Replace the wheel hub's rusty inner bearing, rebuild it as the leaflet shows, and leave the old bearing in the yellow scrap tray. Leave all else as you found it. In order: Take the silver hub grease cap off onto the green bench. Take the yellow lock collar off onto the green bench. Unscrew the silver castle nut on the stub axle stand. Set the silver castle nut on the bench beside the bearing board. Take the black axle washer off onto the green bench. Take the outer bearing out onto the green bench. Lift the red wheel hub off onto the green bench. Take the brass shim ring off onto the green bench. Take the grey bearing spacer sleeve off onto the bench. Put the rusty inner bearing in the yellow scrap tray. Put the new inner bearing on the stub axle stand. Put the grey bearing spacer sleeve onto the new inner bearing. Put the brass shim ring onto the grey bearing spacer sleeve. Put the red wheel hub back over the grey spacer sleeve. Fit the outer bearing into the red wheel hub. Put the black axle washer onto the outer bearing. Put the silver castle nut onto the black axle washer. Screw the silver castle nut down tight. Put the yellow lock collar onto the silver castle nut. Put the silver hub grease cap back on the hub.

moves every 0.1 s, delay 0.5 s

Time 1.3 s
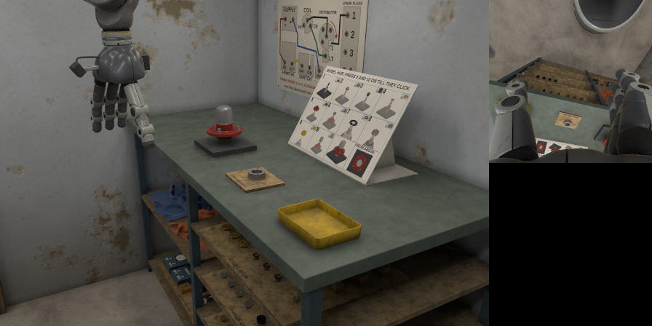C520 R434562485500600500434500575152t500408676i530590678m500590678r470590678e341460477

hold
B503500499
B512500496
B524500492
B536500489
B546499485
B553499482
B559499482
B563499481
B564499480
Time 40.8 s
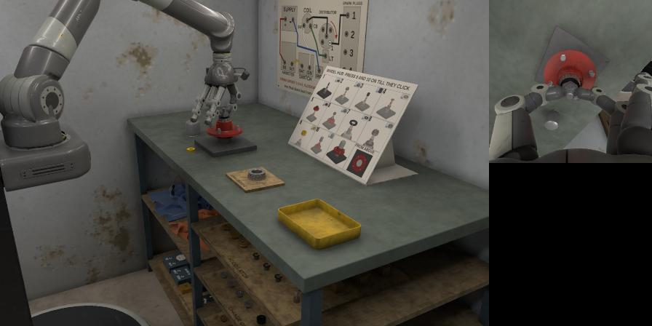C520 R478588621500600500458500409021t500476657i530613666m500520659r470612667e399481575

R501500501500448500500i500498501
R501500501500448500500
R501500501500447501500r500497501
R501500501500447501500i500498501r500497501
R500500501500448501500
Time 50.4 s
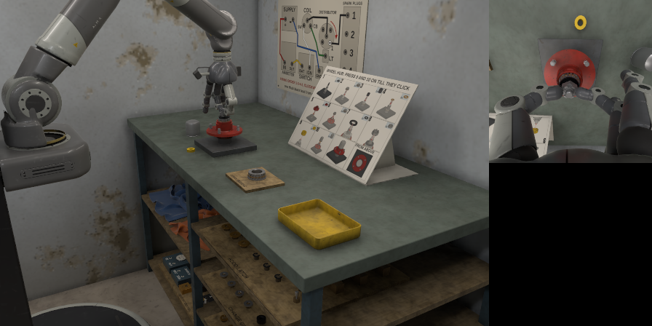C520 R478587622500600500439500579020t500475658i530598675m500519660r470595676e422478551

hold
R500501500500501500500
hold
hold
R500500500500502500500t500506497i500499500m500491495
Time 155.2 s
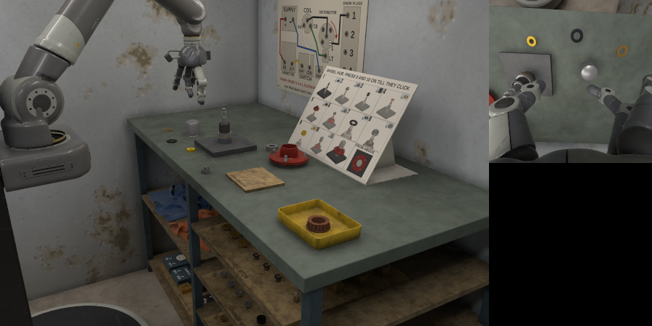C520 R447579653500600500453500588069t500443676i530625657m500536664r470624657e411481567

R472531527t500502501i500498502m500496499r500499501
R476534523t500496504i500501500m500499500r500500499
R482535518t500499497m500501500
R490531510t500503494
R496523504t500504495m500501500
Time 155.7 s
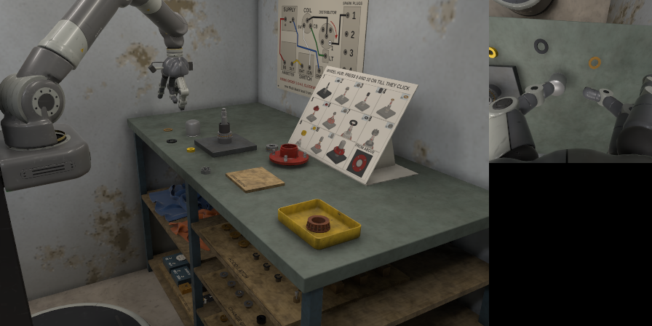C520 R429592670500600499453500588046t500462663i530625657m500531660r470624657e407491581

R499511501t500500501i500499500m500497499r500504496
R500503500t500501501i500497503m500493498r500502498
Rt500502499i500501499m500499500r500505495
Rt500505497i500502498m500498499r500504496
Rt500501499i500503497m500504501r500503497
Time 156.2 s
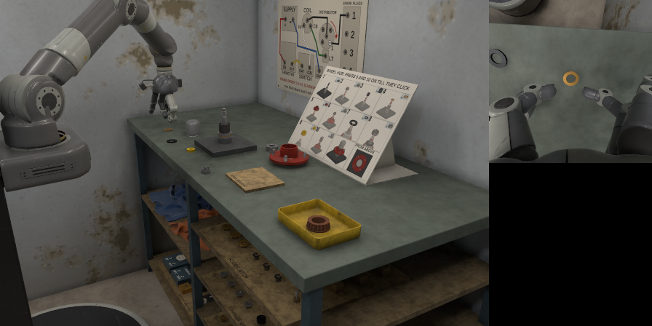C520 R419609680500600499453501588043t500464659i530624657m500531660r470620661e405501591

Ri500502498
R500504500r500504497
R500512500
R500517500
R500514499r500505496
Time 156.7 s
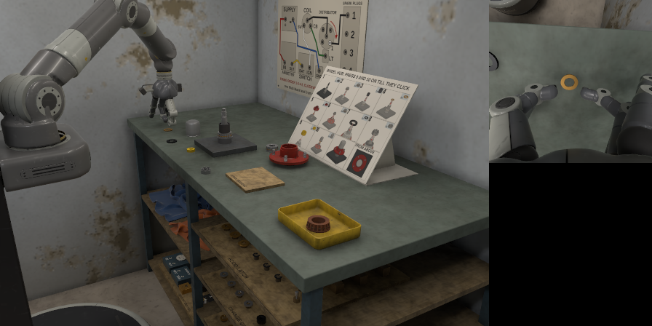C520 R419611680500600500453500588036t500467657i530623659m500527659r470618663e405501591

R500508499r500505496
hold
hold
Rt500505500m500497501
Rt500506500m500496500
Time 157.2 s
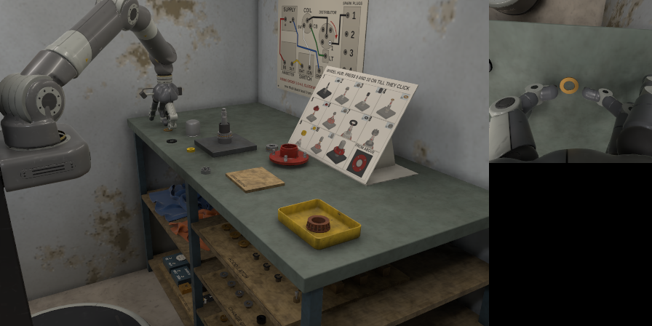C520 R419616680500600500453500588040t500467658i530624657m500530660r470620661e406503592

Rm500496500
Rt500504500m500495500
hold
Rt500502500m500496500
Rt500499500m500499500
Ri500499501m500498499r500501499
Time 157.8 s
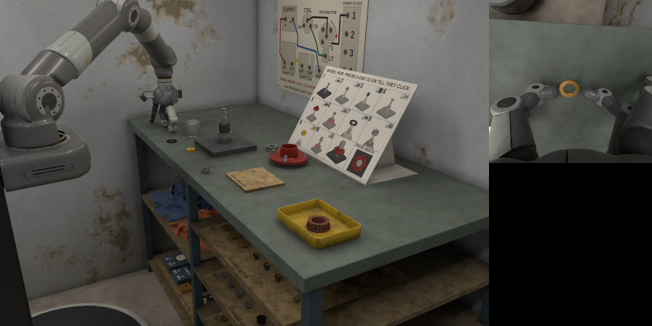C520 R419617680500600500453500588035t500470658i530624657m500528660r470623659e406504592

Rt500501499i500493506m500496498r500497502
Rr500494505
R500500500t500502499i500492506m500495499r500493506
R500498499t500503499i500492506r500494505
R501496499i500492506r500494504
R501494499i500492505r500495504
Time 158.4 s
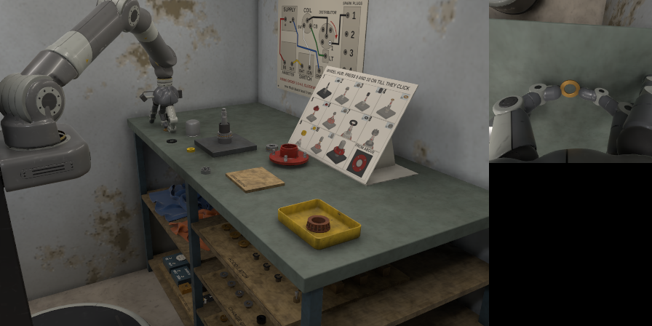C520 R419617680500600500453500588028t500472657i530624658m500524659r470622659e406504592

R501493500t500504499i500492505m500495498
R500492500i500492505r500495503
R500491500i500492505r500498501
R500494500i500493504r500499501
Rr500496502
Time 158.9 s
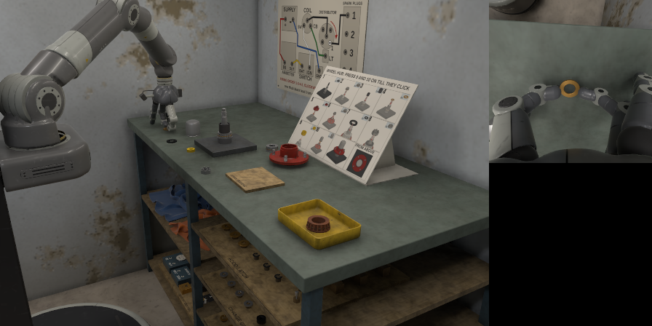C520 R419616680500600501453499588028t500472658i530613666m500523660r470613666e406503592

Rr500496502
Rr500498501
R500498500t500505498i500501499m500493497r500498501
R501488499t500509496i500503498m500486494
R503477497t500510495m500484492
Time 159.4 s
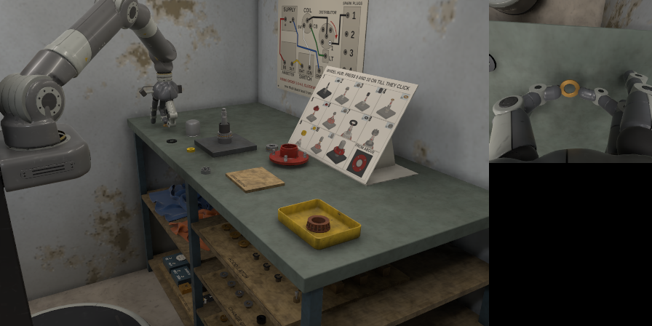C520 R419613680500600500453500588028t500472658i530601674m500523660r470609669e405502591

R510466490t500511495i500502499m500483492r500498501
R517460483t500512495m500482492r500498501
R524460477t500512494i500499501m500482491r500498501
R528463472t500513494i500498501m500481491r500498501
R531468469499500500500t500513493i500497501m500480490r500497501e511479473
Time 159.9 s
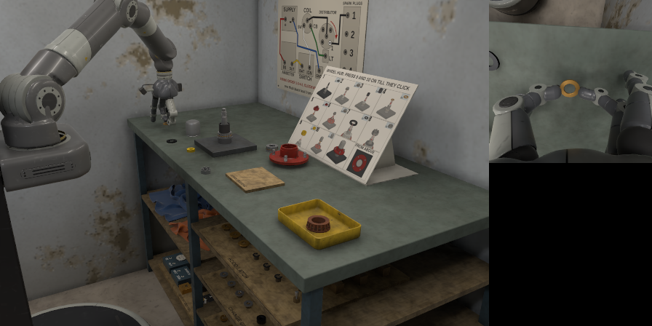C520 R419608679500600500453500588028t500472658i530602672m500523660r470605672e405499589

R532471468
R534475467t500514493i500498501m500479489r500497501
R534477466t500515492i500498502m500478488r500498501
R535479466i500497502m500477488r500497502
R536481465
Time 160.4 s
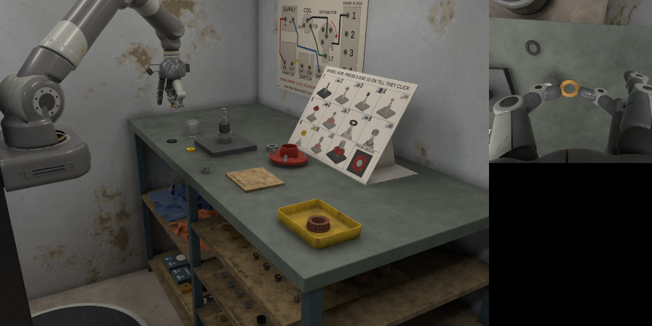C520 R432587666500600501453500588027t500472659i530601673m500523660r470601673e408486576

R536484464i500497501m500477487r500497501
R537487464
R538491464
R538497463
R536506464
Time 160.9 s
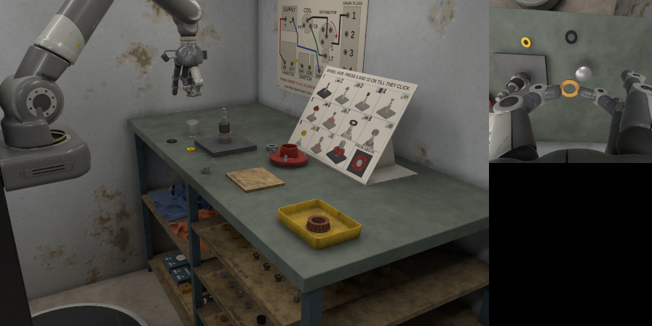C520 R452575648500600501453500588027t500472659i530598675m500523660r470597675e412477561

R532515468
R521521480
R510522490
R503514497
Rt500516492i500499501r500499501
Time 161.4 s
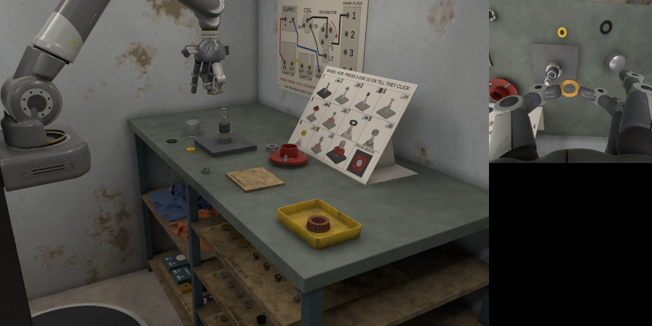C520 R472572628500600500453500588027t500472659i530595676m500523660r470595675e417474551

hold
hold
R501507500
R502514500
R502516500
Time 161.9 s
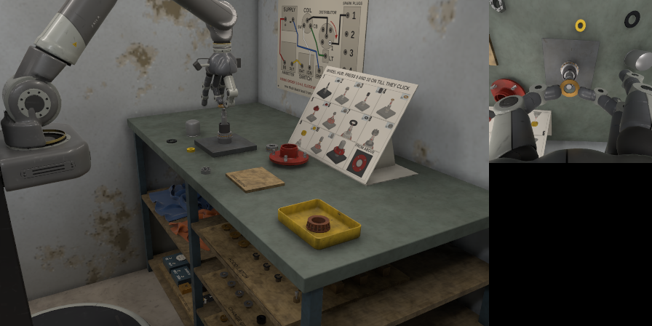C520 R478581622500600500453500588027t500472659i530595676m500523660r470595676e420476550

R500514500
R499511500
R500508500
R500506500
R500505499
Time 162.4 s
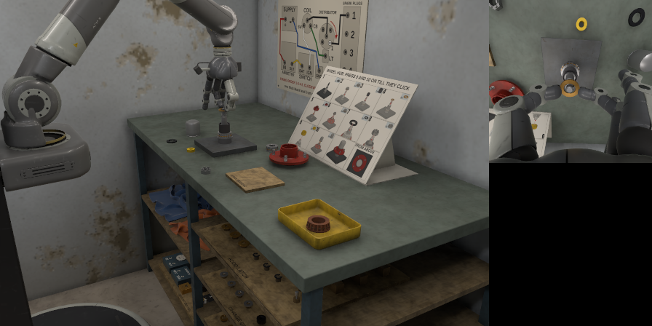C520 R479585622500600500453500588027t500473659i530595677m500523660r470594676e422478551

hold
hold
hold
R500505500
R500510500
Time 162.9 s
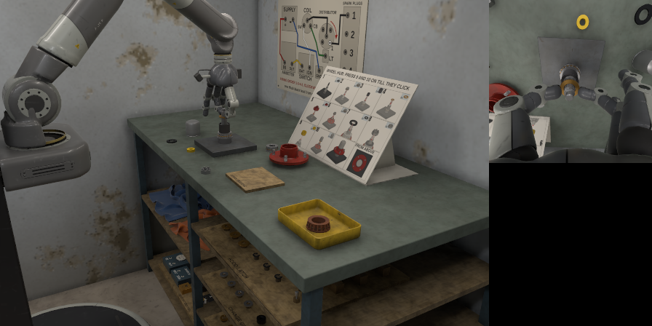C520 R479590622500600500453500588027t500473659i530595677m500523660r470594676e423479552

R500512500
R500511500
R500507500
hold
hold
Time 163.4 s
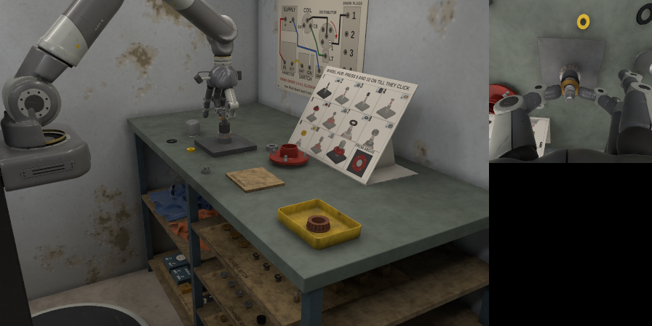C520 R479592622500600500453500588027t500473659i530595677m500523660r470594676e423479552

R500501500t500512494m500481491
Rt500505502i500505497m500489500r500505498
Rt500486517i500515492m500512517r500515492
Rt500457521i500523486m500547521r500524485
Rt500439515i500523485m500566515r500523485
Rt500448503i500515488m500563510r500517488
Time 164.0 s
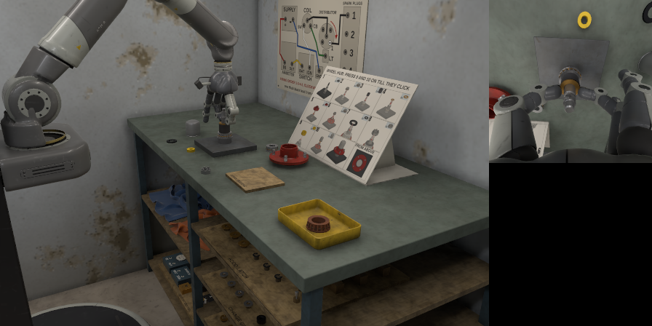C520 R479595622500600500453500588027t500473659i530595677m500523660r470594676e425481553

Rt500474497i500508493
Rt500487496m500513496
hold
R500498500t500501498i500501499m500500498
R500490500t500510499m500490499
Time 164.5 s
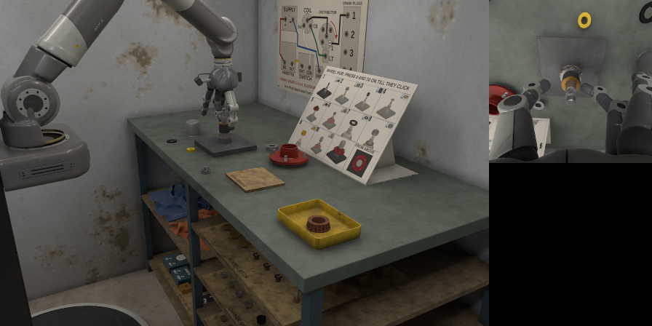C520 R479595621500600500453500588118t500428681i530619662m500569683r470620661e425481553

R500478500t500510499m500489500
R500466500t500510499m500489500
R501458499t500508500m500489500
R508458494t500507500m500489500
R517465488t500506500m500489500
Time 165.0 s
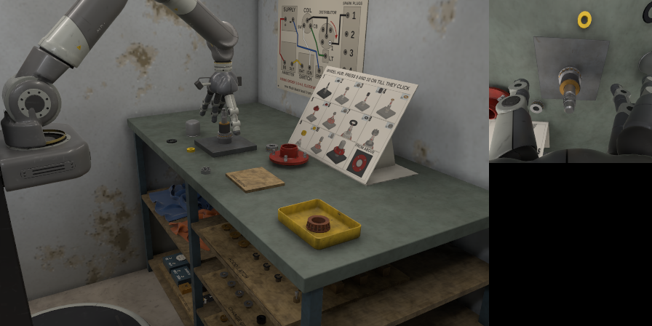C520 R479595622500600500453500588152t500411677i530624657m500587679r470623658e424480552

R529480480t500507500m500489500
R537493474t500507500m500489500
R540502471t500508500m500489500
R540507471t500508500m500489500
R539509472t500509500m500489500
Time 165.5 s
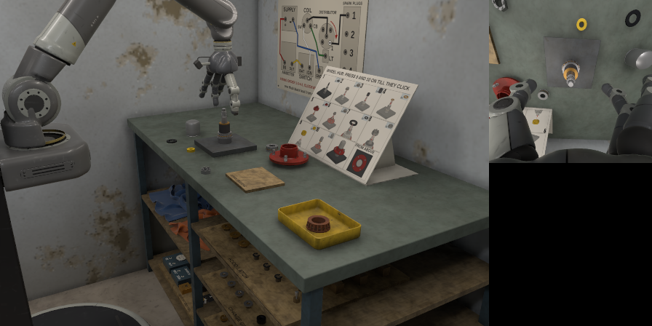C520 R480577621501600500453500588122t500424676i530624657m500570678r470623658e420476549

R539512472t500509500m500495500
R539514473t500509500m500495500
R538517473t500509500
R537521474t500509499
R535524475t500509499
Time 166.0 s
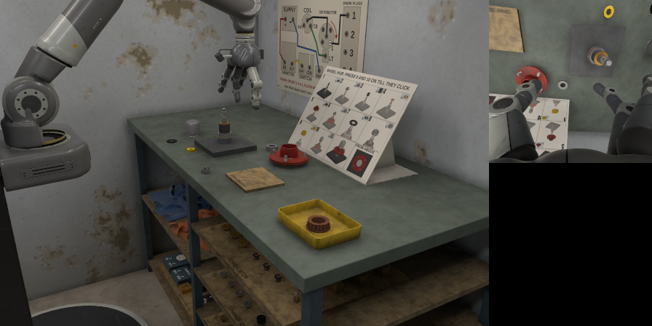C520 R501573606500600500453500588093t500435677i530624657m500551678r470623658e429480544

R529528479t500503500i500499502m500491499r500500499
R523531484t500502500i500501500m500500499r500501499
R514527491t500502500m500502500r500503497
R507521496r500503497
R501511499t500502500r500504496
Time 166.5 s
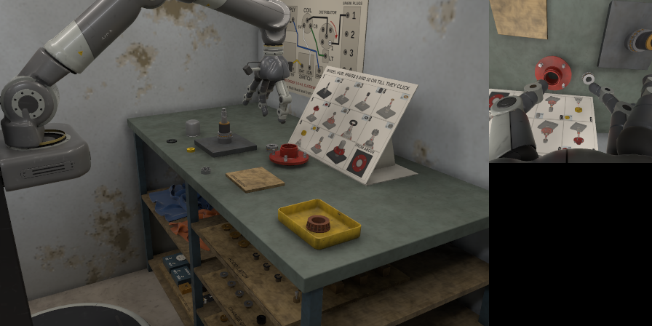C520 R520581593500600500453500588075t500447676i530624657m500545678r470623658e439489542

Rr500505496
hold
Rr500503497
R500501500
R500511500
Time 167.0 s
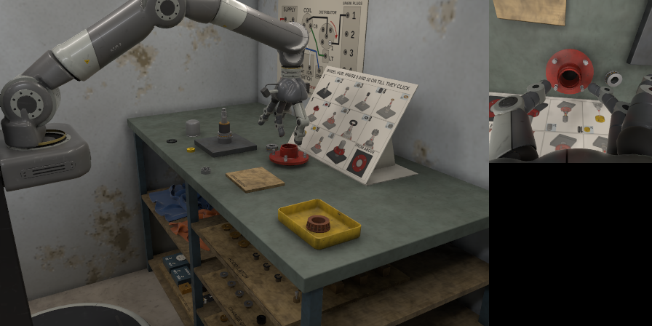C520 R531596585500600500453500588070t500452676i530624658m500545678r470621660e448499541

R500520499
R500521499
R499514500
R499507500
hold
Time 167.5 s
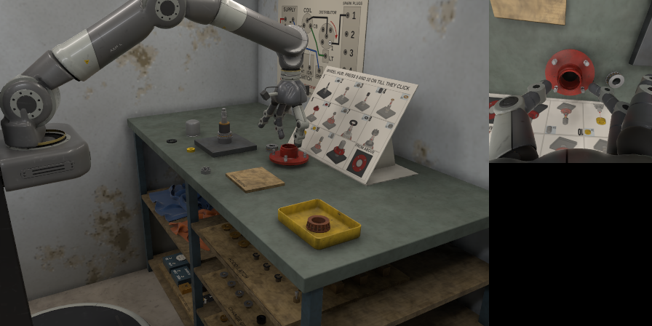C520 R531597585500600500453500588069t500452676i530624658m500545678r470625657e448500541

hold
hold
Rt500505500i500501499m500495500
hold
Rt500505500m500495500
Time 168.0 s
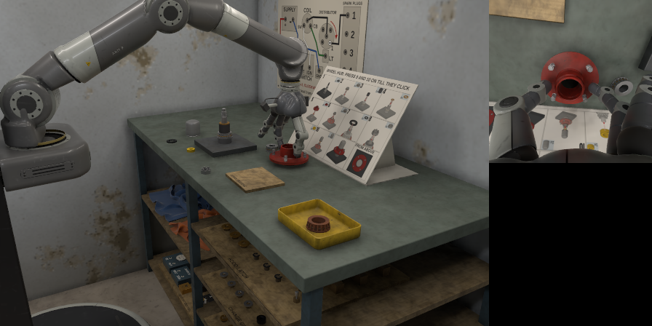C520 R531605585500600500453500588069t500452676i530624658m500545678r470625657e449502541

Rt500505500m500495500
Rt500505500m500495500
Rt500505500m500495500
Rt500501500m500495500
Rt500507498i500501499m500489497r500499501
Rt500522494i500498502m500467489r500493506
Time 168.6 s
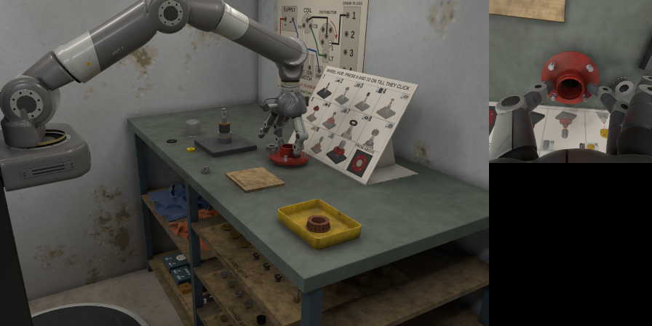C520 R531605585500600500453500588061t500456676i530623659m500541678r470625657e449502541

Rt500536487i500494505m500450477
Rt500538485i500492507m500446473r500492506
Rt500539485i500491507m500446473r500492506
R499494501i500493505r500492506
R498484501i500495504m500445473r500492505
R494471504m500445472r500492505
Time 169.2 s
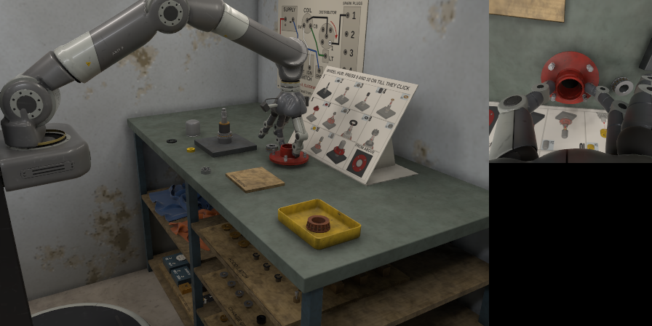C520 R531605585500600500453500588051t500461676i530621660m500535678r470621660e449502541

R488460509i500498502r500492505
R480455515r500492505
R474457519r500492505
R470462520i500498501r500494503
R468466522i500496502
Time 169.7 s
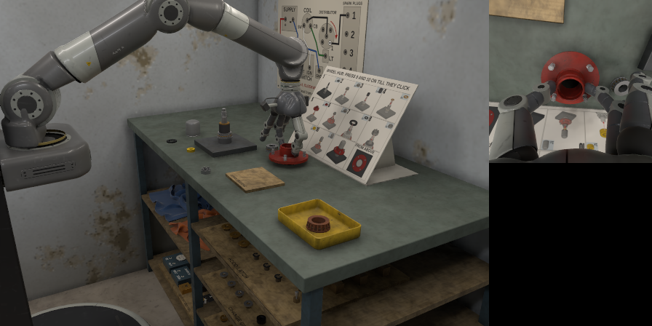C520 R530604585500600500453500588049t500462675i530611669m500535678r470610668e449501541

R467469523
R466471524i500496502r500498501
R464473524i500495502r500497501
R464475525
R463477525i500495502
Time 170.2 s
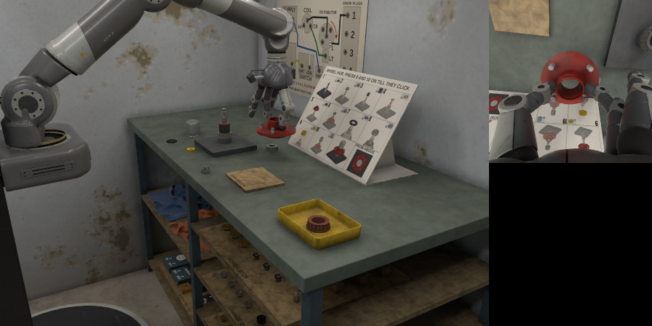C520 R517582594501600500453500588049t500462675i530607671m500535678r470598675e436486542

R463480526i500495502
R462484526
R462490526
R469499521
R481508513
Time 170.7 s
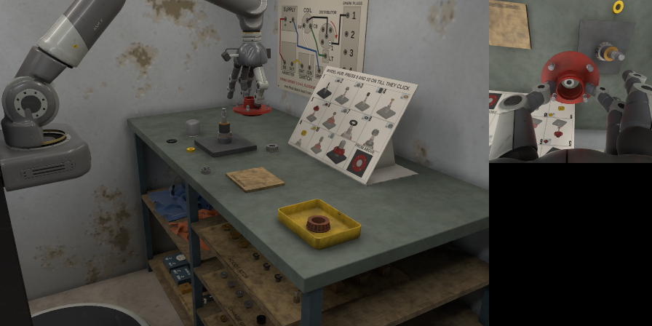C520 R498569608501600500453500588049t500462675i530599674m500535678r470594677e424477545

R492509506
R498503501
hold
R499496499
hold
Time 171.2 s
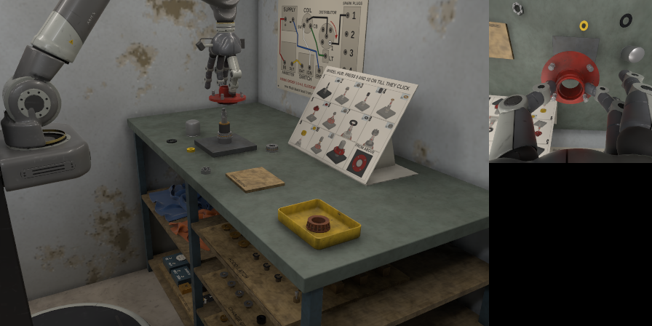C520 R480565620501600500453501588049t500462675i530595676m500535678r470594677e417473548

R500504500
R500515499
R500524499
R500526499
R499522499
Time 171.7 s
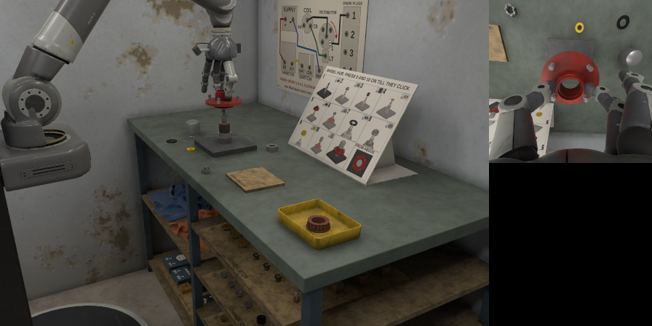C520 R478569622500600500453500588049t500462675i530595676m500535678r470594677e417474549

R499516499
R499514499
R500514499
R500513500
R499512500
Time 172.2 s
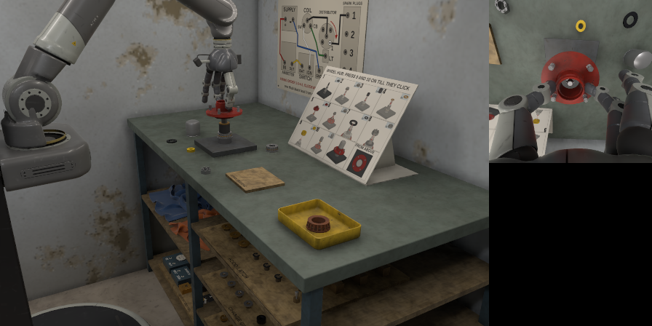C520 R479581622500600500453500588049t500462675i530595676m500535678r470594677e420476550

R499509499
R500506499
R500502499
hold
hold
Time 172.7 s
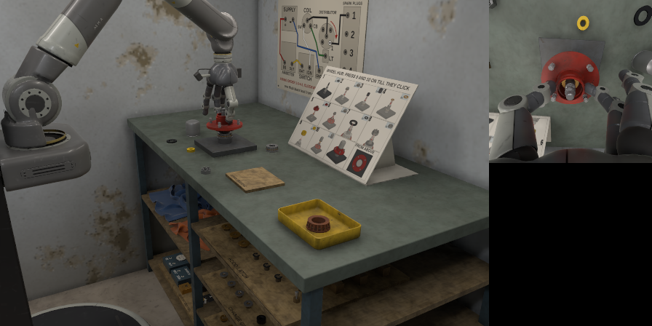C520 R478590622500600500453500588049t500462675i530595676m500535678r470594677e423479552

R500497500
hold
R500500500t500520495m500469490
Rt500501500m500499500
Rt500499500m500501500
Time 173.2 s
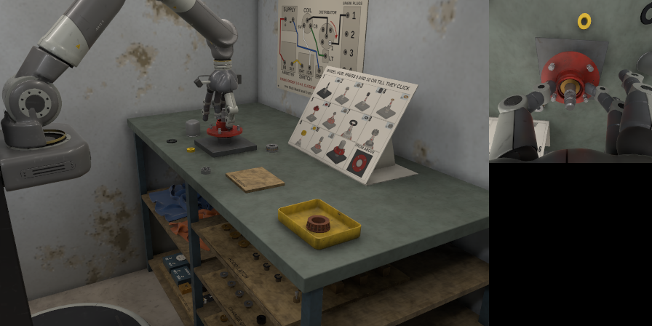C520 R478594621500600500453500588049t500462675i530595676m500535678r470594677e423480553

Rt500498500m500502500
Rt500497500m500503500
Rt500494500i500508496m500506500r500509496
Rt500493500i500516491m500506500r500519490
Rt500496500i500517491m500504500r500523486
Rt500499500i500516490r500519487
Ri500513490r500512491
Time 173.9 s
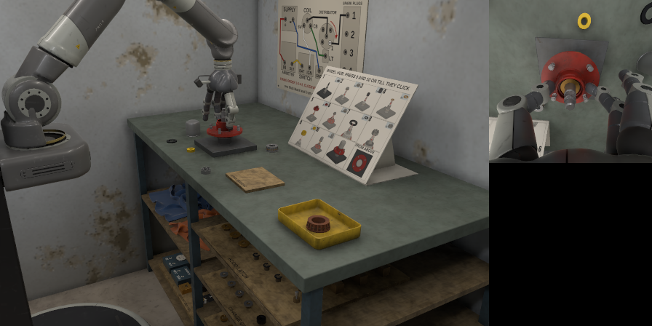C520 R478594622500600500453500588055t500459676i530595676m500538678r470594677e424480553

R500494500i500511491r500507494
R500484500
R500470499r500502498
R500459499r500503497
R507460498500503501500i500501499r500504496
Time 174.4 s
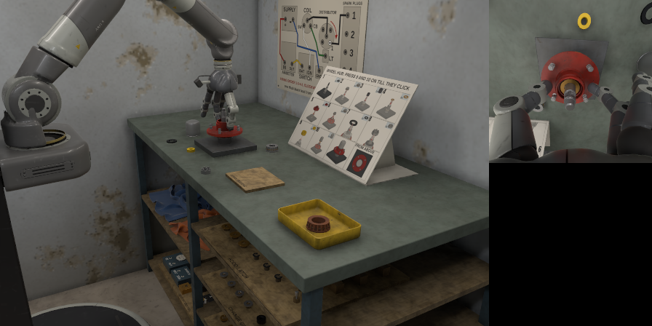C520 R478594622500600500453500588066t500454676i530617663m500543678r470621661e424480553

R521472496500507501500
R535491494500511501500
R543509492499513500500r500503497
R544521491499513500500
R543527491500513500500
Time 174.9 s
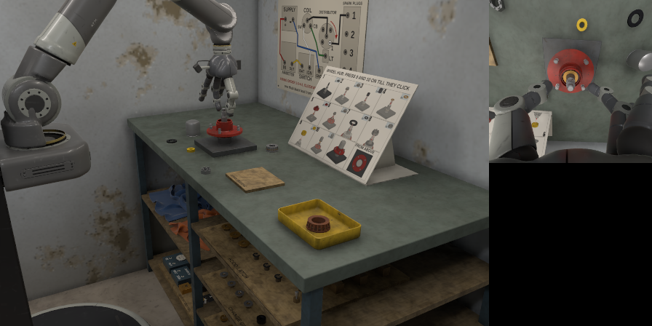C520 R479579621501600500453500588066t500454676i530624657m500543678r470622660e420476550

R540531492501514499500
R538533492500514499500r500503497
R534536493500513499500
R530538494500512499500
R521535496501510499500r500503497
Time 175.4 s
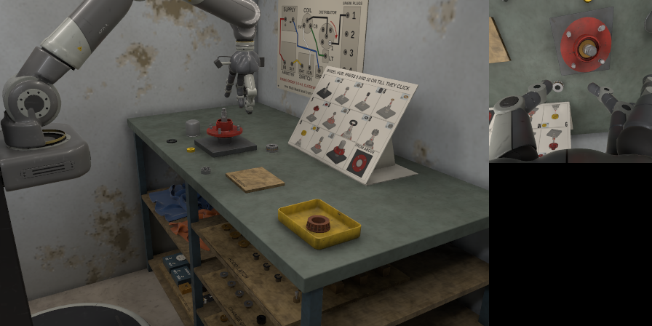C520 R501582617499600500476500597066t500454676i530625657m500543678r470621660e431487553

R511528498501507499500
R504517499500504499500r500503497
R501507500500502499500r500503497
Rr500506494
hold
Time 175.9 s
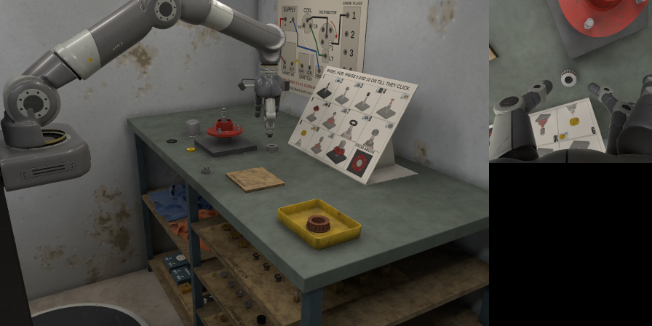C520 R517599614499600499498501600066t500454676i530625657m500543678r470620661e441501557

Rr500507494
R500504500t500503500i500500501m500495500
R500511500t500514498i500496504m500479496r500502498
R499514500t500505500i500499501m500492499r500502498
R499512500t500499501i500501499m500504501r500503497
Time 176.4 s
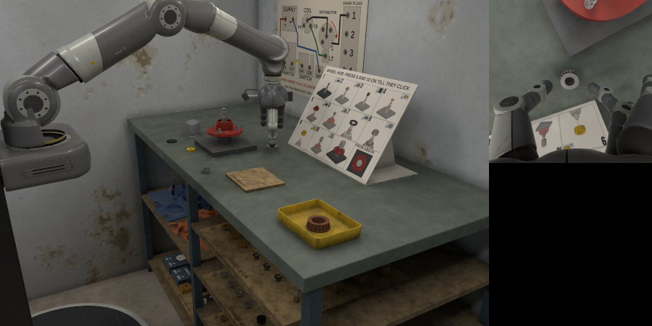C520 R519605614500600500503500600066t500454676i530625657m500543678r470618662e444505558

R499508500t500495501i500502498
hold
hold
Rr500504496
hold
